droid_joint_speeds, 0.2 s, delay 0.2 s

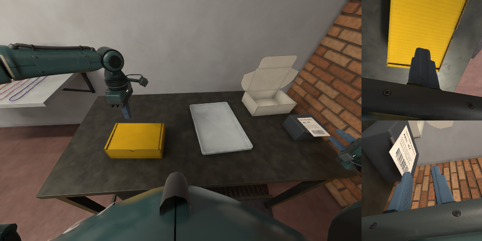R joints -18 32 44 88 95 -32 -151, 417 -633 123, 97 -17 -18, 18 -3 98, 29. L joints 105 36 -113 87 107 -81 -45, 496 196 183, -11 1 -99, -99 3 11, 0. Torso joints 351. Base. Head -2 46. Camera 110 -2 550, 69 -2 -72, -3 -100 0

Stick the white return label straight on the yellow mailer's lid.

[0.22, 0.14, -0.03, -0.49, 0.28, -0.49, -0.47, 0.74, 0.00, 0.00, 0.00, -0.01, 0.00, 0.00, 0.00, 1.00, 0.000, 0.000, 0.000, 0.00, 0.00, 0.00]
